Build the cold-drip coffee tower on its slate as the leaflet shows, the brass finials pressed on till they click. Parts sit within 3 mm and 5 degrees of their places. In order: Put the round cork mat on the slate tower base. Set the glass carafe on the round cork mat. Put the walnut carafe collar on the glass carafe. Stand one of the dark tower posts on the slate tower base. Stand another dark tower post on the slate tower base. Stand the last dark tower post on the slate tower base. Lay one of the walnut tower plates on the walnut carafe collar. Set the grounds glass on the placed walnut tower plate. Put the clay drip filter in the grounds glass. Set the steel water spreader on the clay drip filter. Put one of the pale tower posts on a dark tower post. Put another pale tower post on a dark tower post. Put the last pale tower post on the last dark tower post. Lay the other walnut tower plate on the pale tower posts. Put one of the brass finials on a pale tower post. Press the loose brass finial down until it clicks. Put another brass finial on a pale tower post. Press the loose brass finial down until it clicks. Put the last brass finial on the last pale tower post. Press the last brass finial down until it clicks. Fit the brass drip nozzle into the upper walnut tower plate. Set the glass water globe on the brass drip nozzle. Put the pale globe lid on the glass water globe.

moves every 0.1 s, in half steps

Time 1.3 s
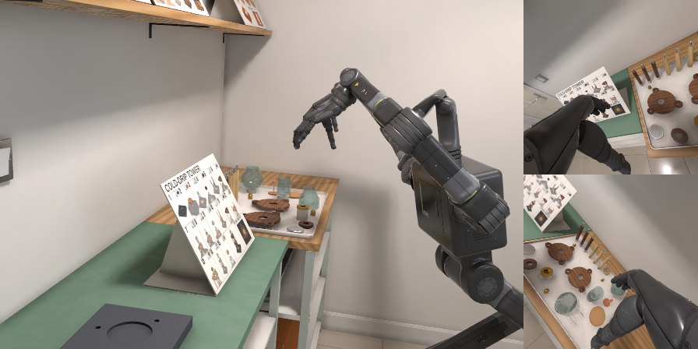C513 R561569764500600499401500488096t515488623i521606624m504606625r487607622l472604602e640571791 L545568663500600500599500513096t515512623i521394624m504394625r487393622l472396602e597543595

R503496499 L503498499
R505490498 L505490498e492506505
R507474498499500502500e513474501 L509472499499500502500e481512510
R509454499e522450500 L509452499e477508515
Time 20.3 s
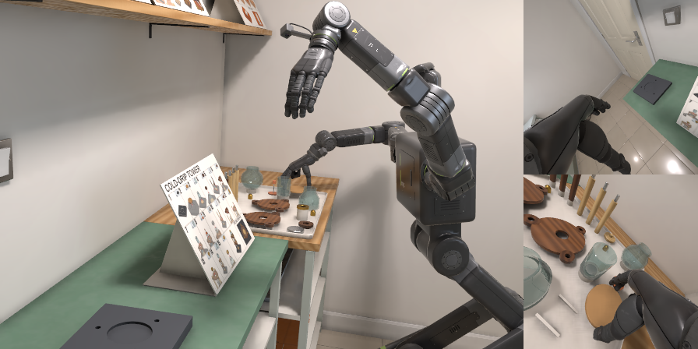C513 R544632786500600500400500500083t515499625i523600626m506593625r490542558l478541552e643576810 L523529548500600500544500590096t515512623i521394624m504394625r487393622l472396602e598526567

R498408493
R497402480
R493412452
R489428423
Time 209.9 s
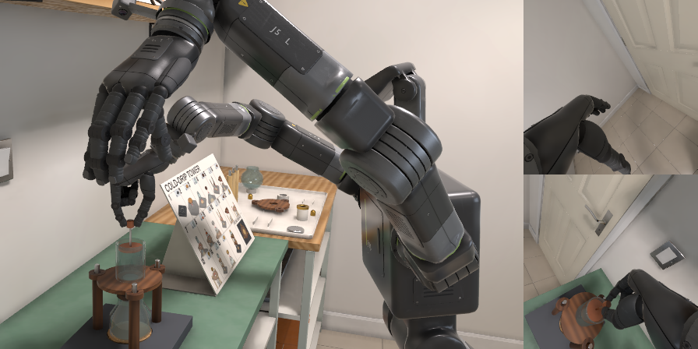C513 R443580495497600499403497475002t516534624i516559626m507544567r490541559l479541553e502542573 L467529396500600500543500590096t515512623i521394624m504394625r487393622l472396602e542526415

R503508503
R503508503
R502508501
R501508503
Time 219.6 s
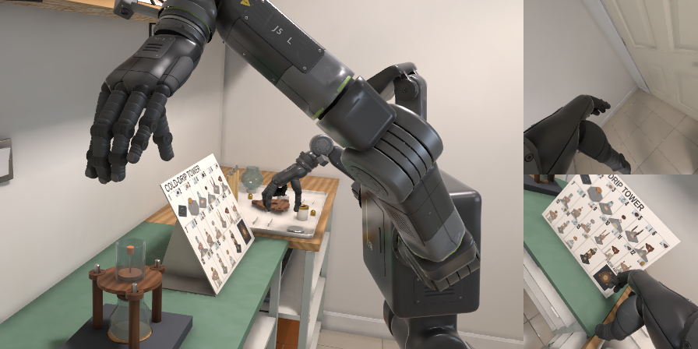C513 R524615650498600499401498486070t515504625i523590625m506589626r490540566l479539559e614606644 L467528396500600500543500590096t515512623i521394624m504394625r487393622l472396602e542526415

R549534594e523516479
R547540594500502500500e517512483
R542548581e512512485
R534556567503502499500e510514487
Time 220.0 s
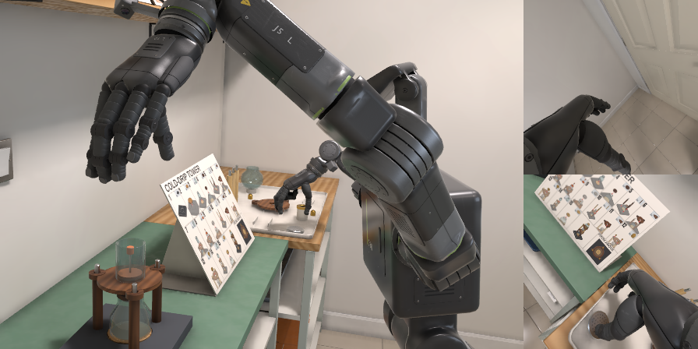C513 R534624669498600499401498487070t515504625i523590625m506589626r490540566l479539559e618609640 L467528396500600500543500590096t515512623i521394624m504394625r487393622l472396602e542526415

R522552543
R509542521
R502526505
R500514500
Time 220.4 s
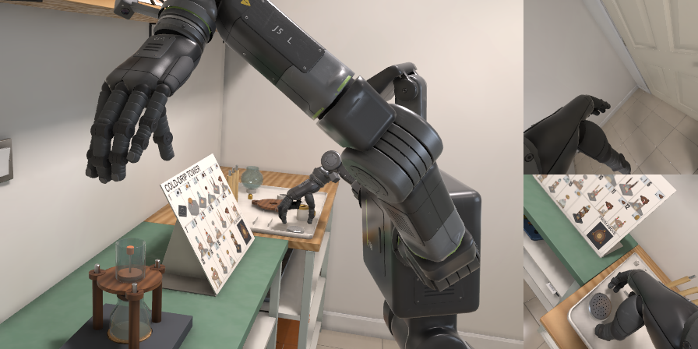C513 R537633675498600500401498488070t515504625i523590625m506589626r490540566l479539559e619612638 L467528396500600500543501590096t515512623i521394624m504394625r487393622l472396602e542526415

hold
R498500499
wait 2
R499498497
hold
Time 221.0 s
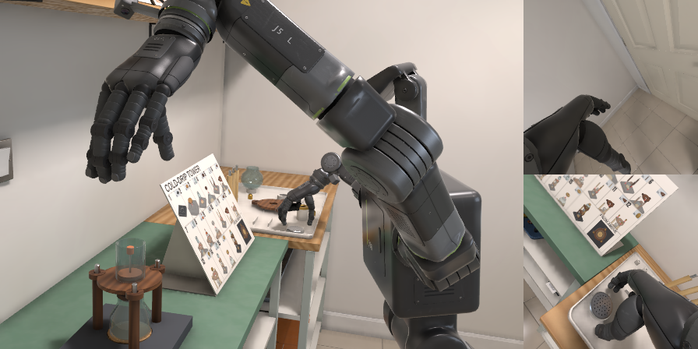C513 R537634675498600500401498488070t515504625i523590625m506589626r490540566l479539559e619612637 L467528396500600500543501590096t515512623i521394624m504394625r487393622l472396602e542526415

hold
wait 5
R497498497
R498498495
hold
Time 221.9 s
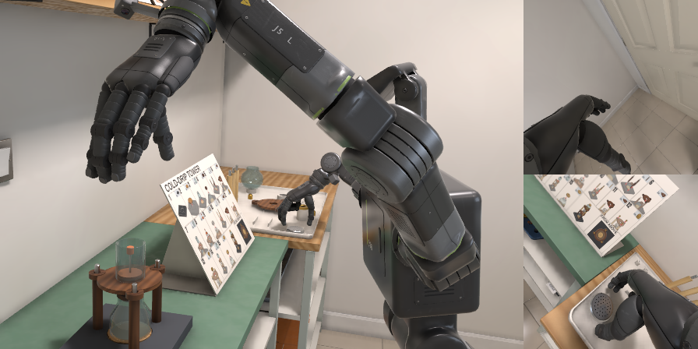C513 R537634675498600500401498488070t515504625i523590625m506589626r490540566l479539559e619612637 L467528396500600500543501590096t515512623i521394624m504394625r487393622l472396602e542526415

hold
R498498499
hold
R498500499
R496508500
R493516502498500499500
R494522500
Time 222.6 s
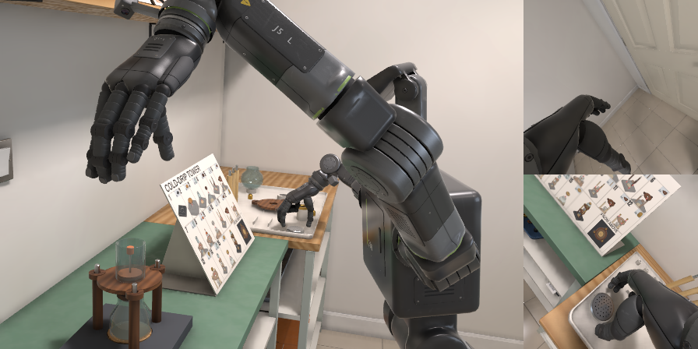C513 R537636675498600500401498488070t515504625i523590625m506589626r490540566l479539559e619612637 L467528396500600500543500590096t515512623i521394624m504394625r487393622l472396602e542526415

R496524499t500502500i500497500m500497500
R501520498t500504500i500495500m500495500
R500510500i500495500m500495500e500508496
Rt500504500i500495500m500495500e497508497
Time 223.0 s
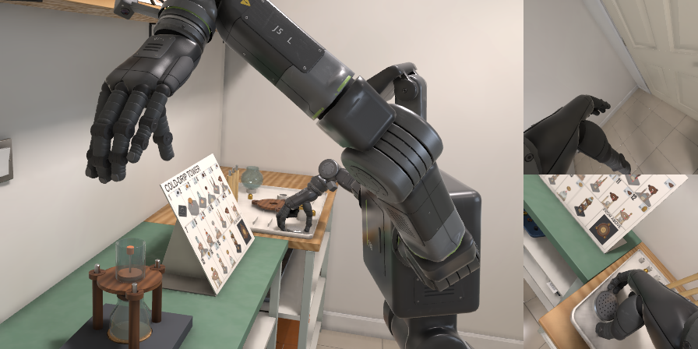C513 R536640675498600499401498488063t515508625i523585625m506585626r490540566l479539559e619613637 L467528396500600500543501590096t515512623i521394624m504394625r487393622l472396602e542526415

Rt500504500i500495500m500495500
Rt500504500i500495500m500495500
Rt500504500i500495500m500495500
Rt500499500i501500500m500495500
